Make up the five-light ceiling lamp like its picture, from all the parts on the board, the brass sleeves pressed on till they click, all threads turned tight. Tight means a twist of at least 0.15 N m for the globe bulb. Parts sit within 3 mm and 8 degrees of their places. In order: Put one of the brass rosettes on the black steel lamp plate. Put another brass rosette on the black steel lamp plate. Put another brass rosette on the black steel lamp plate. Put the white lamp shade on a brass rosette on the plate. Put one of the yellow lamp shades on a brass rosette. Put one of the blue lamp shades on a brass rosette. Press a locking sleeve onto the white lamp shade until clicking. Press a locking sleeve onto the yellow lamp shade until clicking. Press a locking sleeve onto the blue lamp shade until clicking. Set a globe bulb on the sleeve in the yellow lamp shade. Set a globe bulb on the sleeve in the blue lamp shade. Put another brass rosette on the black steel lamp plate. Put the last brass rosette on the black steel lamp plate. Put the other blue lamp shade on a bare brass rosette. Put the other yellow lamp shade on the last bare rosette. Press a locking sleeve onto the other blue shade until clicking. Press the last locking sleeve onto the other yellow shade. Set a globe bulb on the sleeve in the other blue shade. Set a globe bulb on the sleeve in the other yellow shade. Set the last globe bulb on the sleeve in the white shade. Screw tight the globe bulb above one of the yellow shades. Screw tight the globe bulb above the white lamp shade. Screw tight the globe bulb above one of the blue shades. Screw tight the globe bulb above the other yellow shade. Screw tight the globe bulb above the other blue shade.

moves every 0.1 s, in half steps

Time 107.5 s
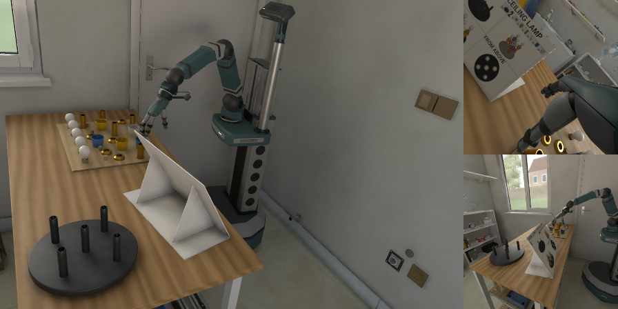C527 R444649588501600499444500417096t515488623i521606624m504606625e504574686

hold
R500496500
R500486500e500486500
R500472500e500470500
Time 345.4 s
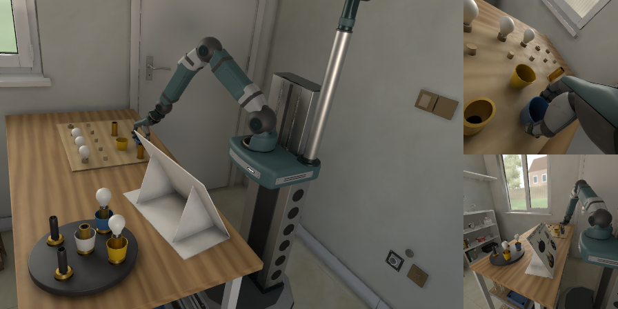C527 R419685635500600500413500549047t515513624i521576625m504575625e490561598

R500472498
R495448486500498500500
R487430471500494500500
R481422449500490500500
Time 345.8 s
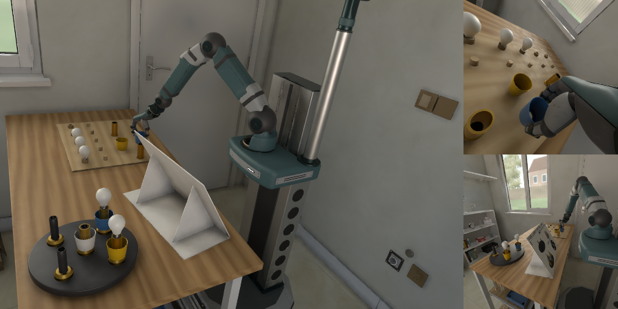C527 R418675632500600500412500548047t515513624i521575625m504575625e494555594

R478426429500486500500
R475432409500482500500
R475436395498480498500
R478442383498478498500
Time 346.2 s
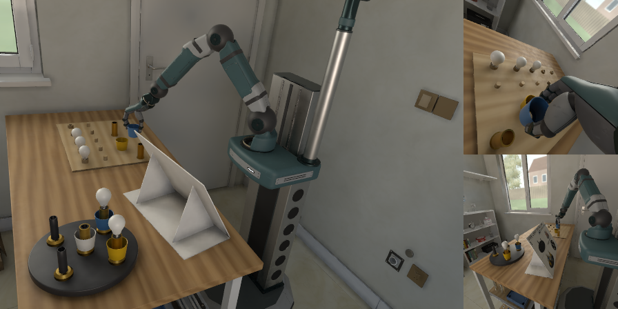C527 R413660614500600500407500536047t515513624i521575625m504575625e500546584

R480448379500476500500
R484454375500476500500
R486458373498476500500
R489462369498476500500
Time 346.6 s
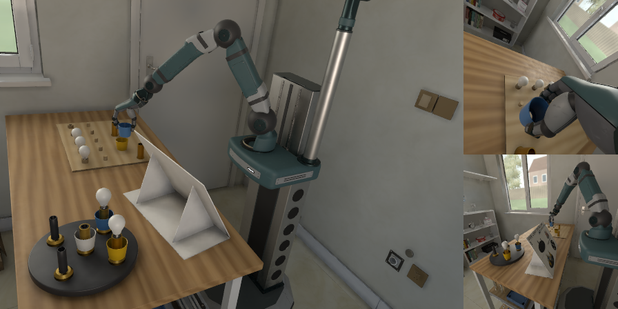C527 R410650588500600500402500519047t515513624i521575625m504575625e505541573

R491466367500474500500
R495470366500474500500
R497472366498474500500
R499476366498474500500
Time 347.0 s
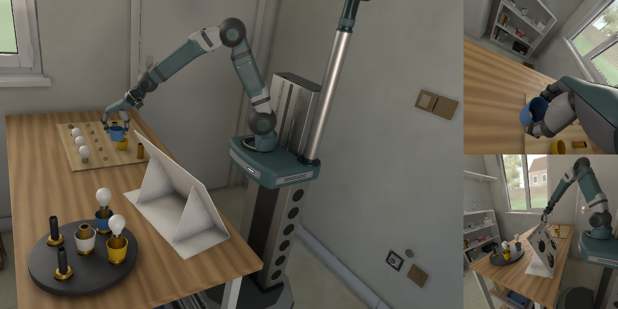C527 R409643561500600500400500500047t515513624i521575625m504575625e509538565

R499478364498474500500
R501480364500474500500
R503482362500474500500
R505486362498474500500
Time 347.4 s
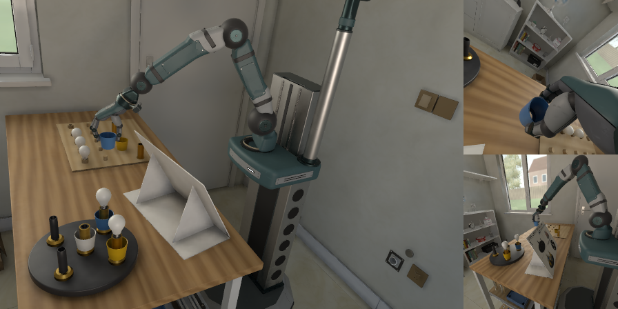C527 R410639534500600500402500480047t515513624i521575625m504575625e510538557

R507490362498474500500
R507492362498476500500
R507494362498476500500
R507498362500476500500
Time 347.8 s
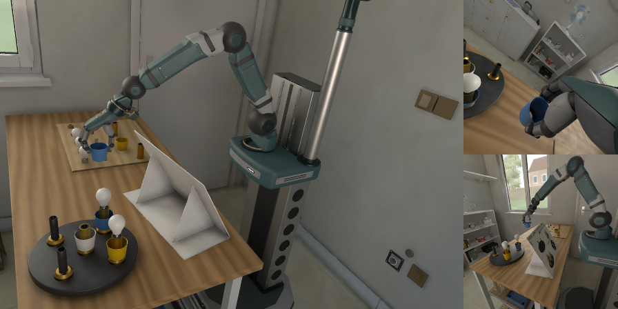C527 R411637506500600500407500463047t515513624i521575625m504575625e508540549

R509500362500476500500
R509504362498478500500
R509506362498480500500
R509510364498480500500
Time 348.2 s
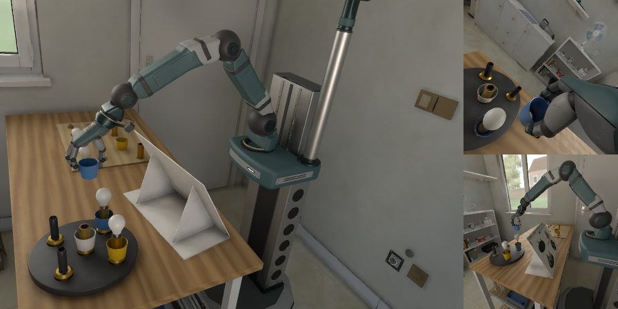C527 R413637478501600500415501448047t515513624i521575625m504575625e504546537

R507514366498480502500
R507518368498482502500
R507522370498482500500
R504526378500484500500
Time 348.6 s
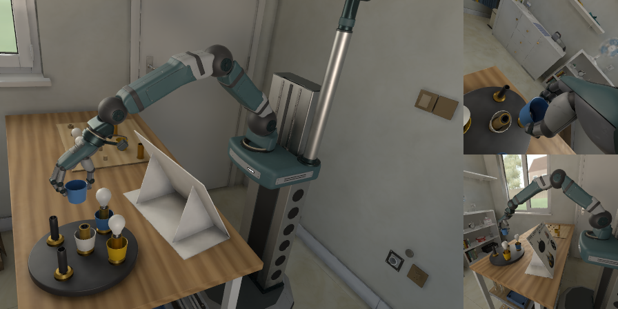C527 R415640451500600500423501437047t515513624i521575625m504575625e499558524

R502530388498486502500
R499534400498490502500
R496536416498492500500
R495532442
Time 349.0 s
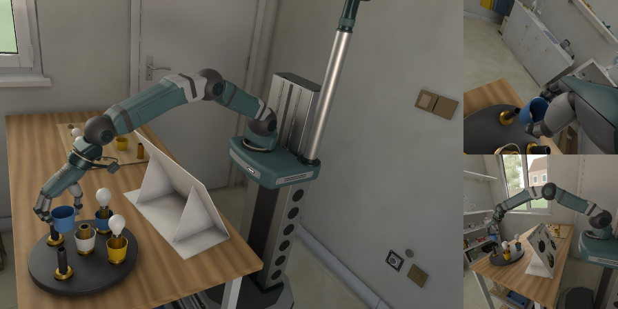C527 R415647430501600501428501430047t515513624i521575625m504574625e494574512

R498524466498496502500
R499512486498498502500
hold
hold
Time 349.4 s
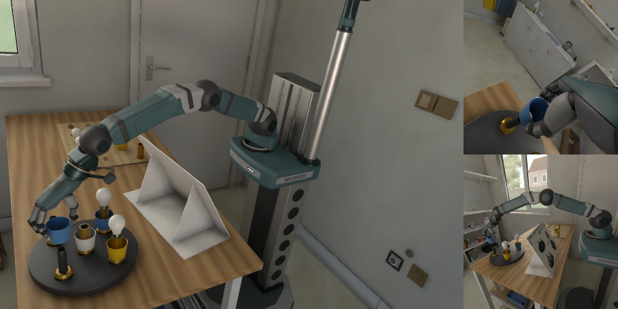C527 R414650425500600500429500429047t515513624i521575625m504574625e493580509

hold
R502512500
R504526500
R504536500
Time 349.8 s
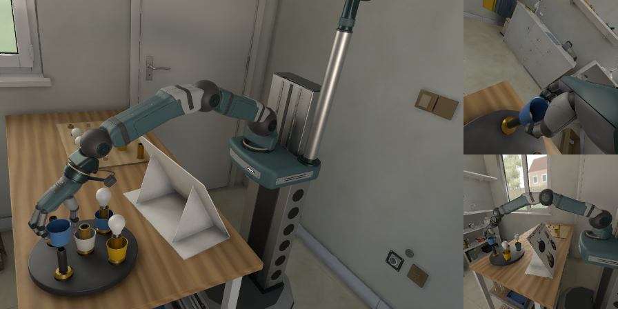C527 R415653425500600500429500429047t515513624i521575625m504574625e493580509

R502538500t499517498i500490499m500493498
R500536500
R500534500
R500546500
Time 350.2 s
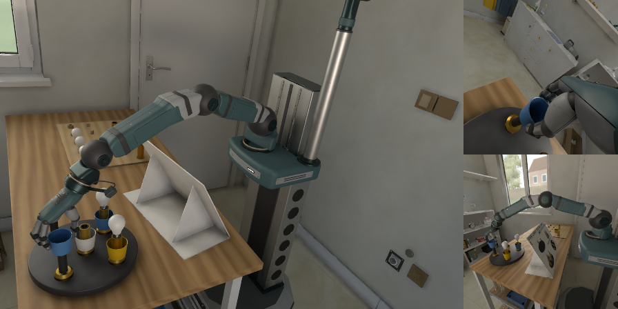C527 R415661425500600500429500429047t513513624i521575626m504575625e492583508

R502560500
R500564500
R500558500
R500544500
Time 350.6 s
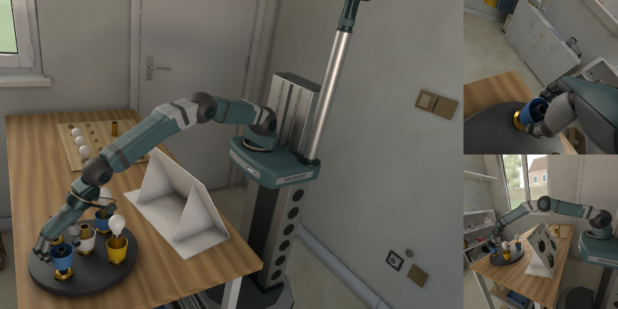C527 R415674425500600500429500429047t513513624i521575626m504575625e491590507

R500528500t502517498
R500514500
hold
hold
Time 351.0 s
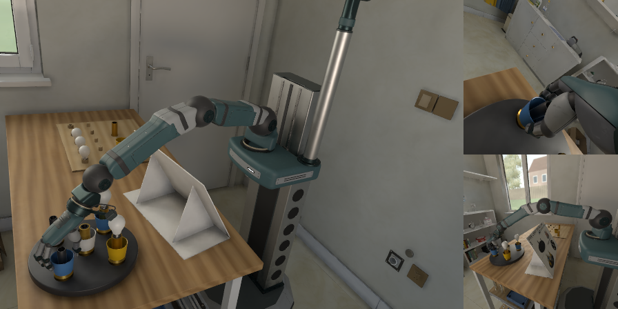C527 R415677425500600500429500429047t514513624i521575626m504574625e490592506

Rt500509499i500495499m500497499
Rt499500500i500500501m500500501
Rt500498500i500502500m500502500
Rt500496500i500504500m500504500
Rt500491500i500513499m500513499
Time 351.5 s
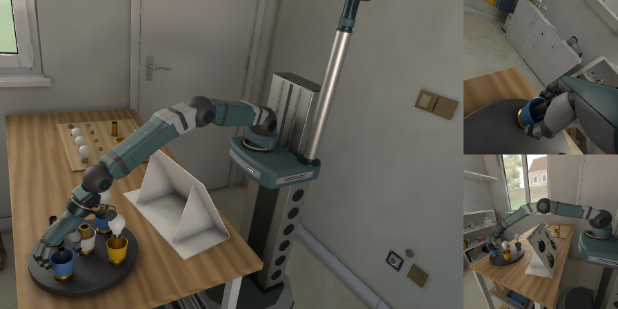C527 R415677425500600500429500429054t514509624i521578626m504578626e490592506

Rt501490500i500514500m500514500
Rt501496500i500509500m500510500
hold
hold
Rm501500500
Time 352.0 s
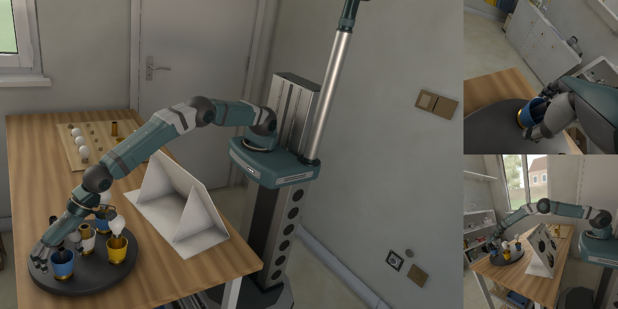C527 R415677425500600500429500429071t515504624i521590626m504590626e490592506

R500492500
R500478500
R502460500
R502440502
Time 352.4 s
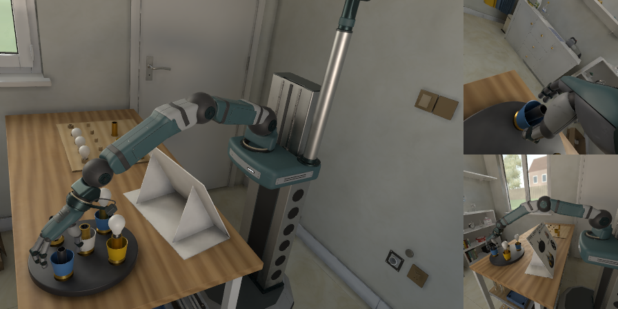C527 R415671425500600500429500429071t515504624i521590626m504590626e491589507

R495434516
R484442543500506500500
R476460573500510500500
R473476597500514500500
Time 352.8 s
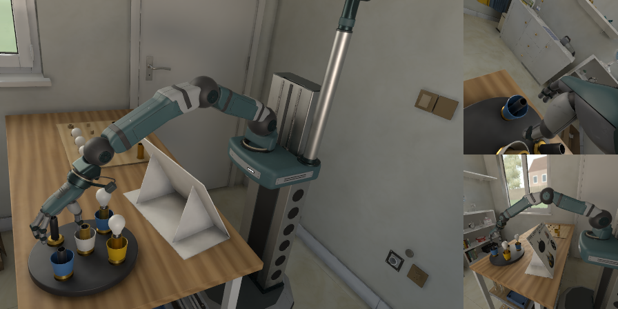C527 R411661436499600499426499433071t515504624i521590626m505590626e492578512

R470488613500516498500
R470496623502518498500
R469498629502518500500
R471498633500520500500
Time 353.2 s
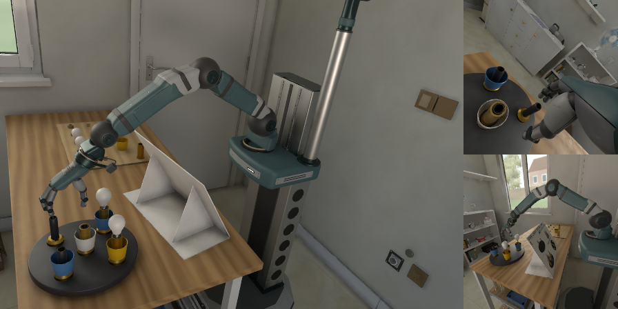C527 R405660462499600499417499444071t515504624i521590626m505590626e491566524

R473500635500520500500
R477502635502520498500
R479502637502522498500
R479500637500522500500
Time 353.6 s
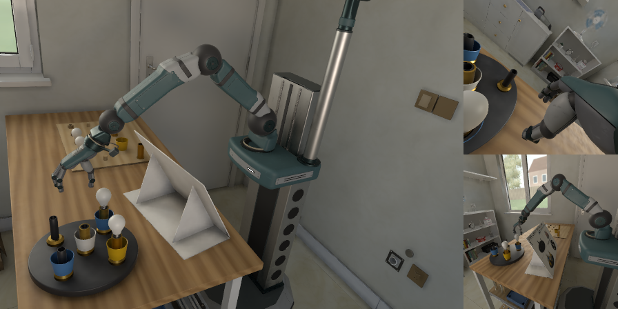C527 R401660490500600499409500458071t515504624i521590626m505590626e491558536

R481500637500522500500
R483502639502522500500
R485502639502522498500
R487502638500524500500
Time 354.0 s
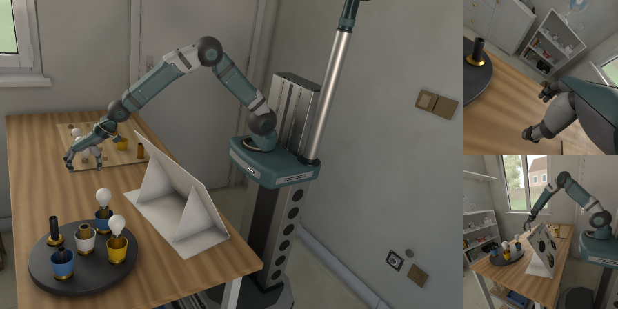C527 R397660519500600500404500474071t515504624i521590626m505590626e491554547

R489502640500524500500
R491504640502524500500
R493504640502524498500
R493504640500526500500
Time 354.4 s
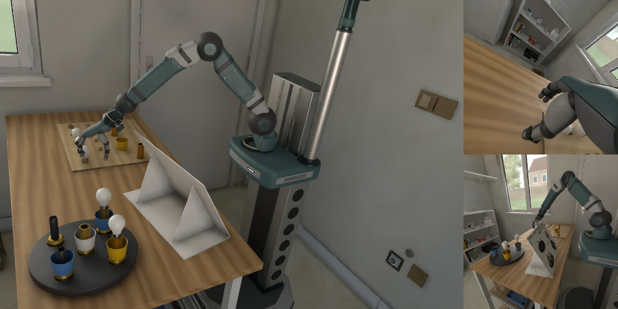C527 R395661547500600500400500492071t515504624i521590626m505590626e491551558

R495504640500526500500
R499506640502524500500
R501506640502524500500
R503508638500524500500
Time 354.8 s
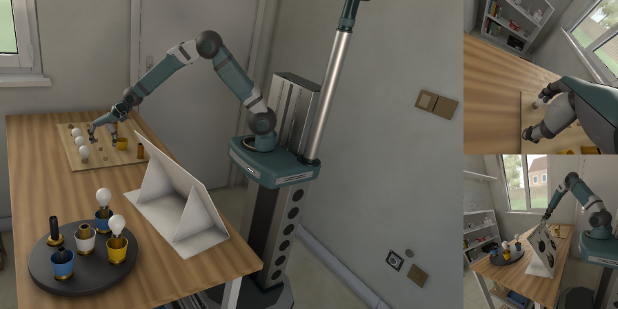C527 R395662576500600500401500510071t515504624i521590626m505590626e490552569

R503510640500524500500
R505510638500524500500
R509512635500522500500
R512514625502520500500
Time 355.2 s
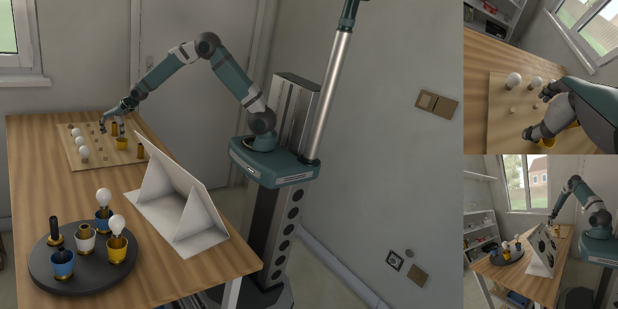C527 R396665604500600500404500528071t515504624i521590626m505590626e489555580

R512518615502520500500
R515522603500518500500
R512522583500514500500
R509522553502508500500
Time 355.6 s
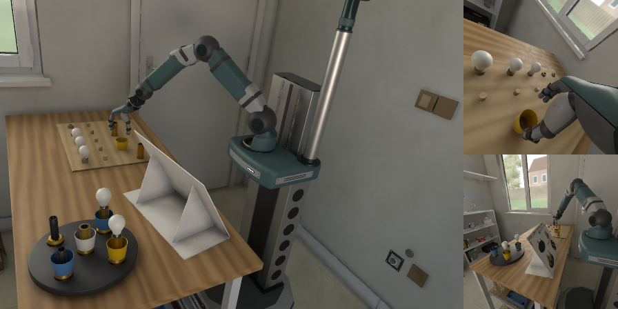C527 R397669622500600499408501538071t515504624i521590626m505590626e488559589

R507516526
R503506510
R502500504
hold
hold
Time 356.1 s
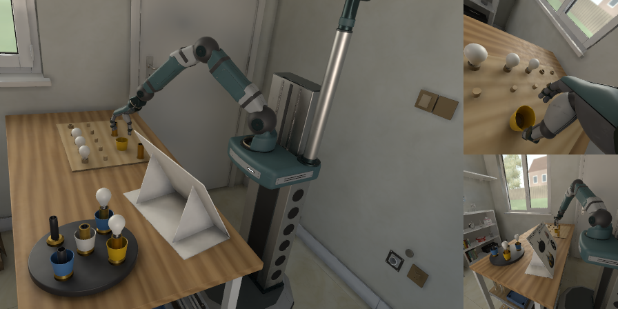C527 R398671625500600500408500539071t515504624i521590626m505590626e487560591

R500508500500502500500
R500518500
R500536500
R500550500500500500500
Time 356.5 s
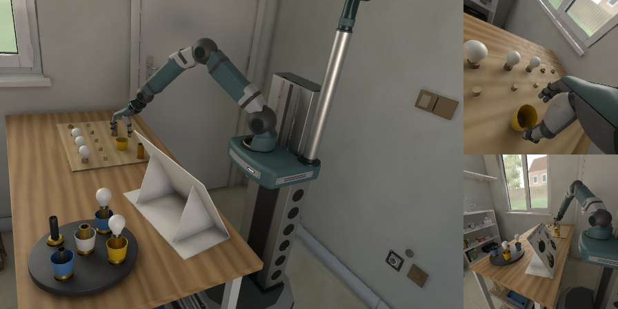C527 R398675625500600500408500540071t515504624i521590626m505590626e486563592

R500550500
R500544500
R500534500
R500522500
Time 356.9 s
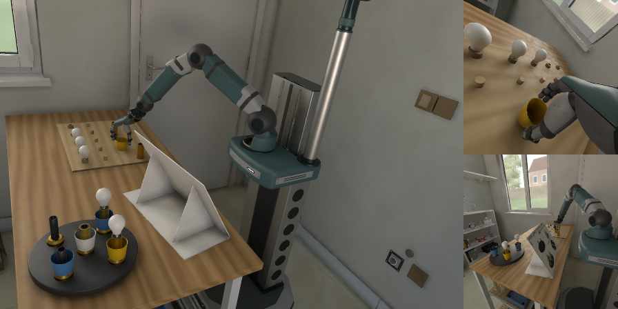C527 R398684625500600500408500540071t515504624i521590626m505590626e482568593

R502510498
hold
R500500500
hold
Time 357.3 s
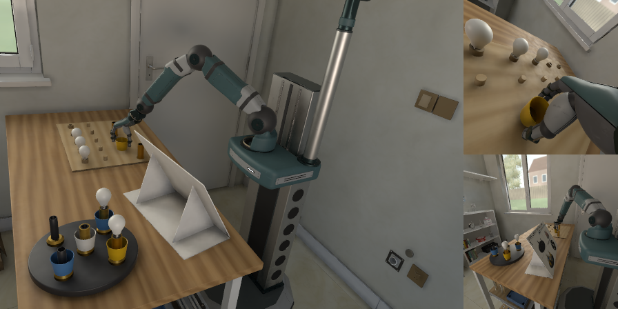C527 R398686625500600500408500540071t515504624i521590626m505590626e482569593

Rt500504500i500497500m500495500
hold
Rt500504500m500495500
Rt500504500i500497500m500495500
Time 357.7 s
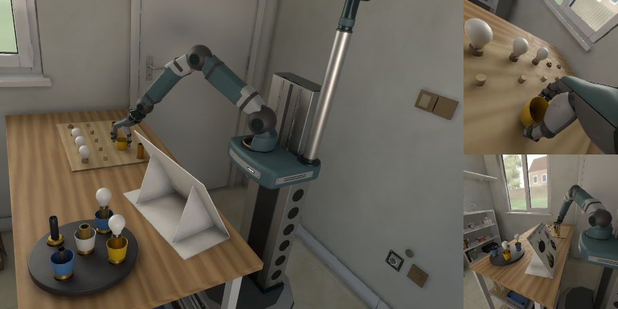C527 R398686625500600500408500540063t515507624i521587626m505585626e482569593

Rt500504500m500495500
Rt500504500i500497500m500495500
Rt500504500i500497500m500495500
Rt500504500i500496500m500495500
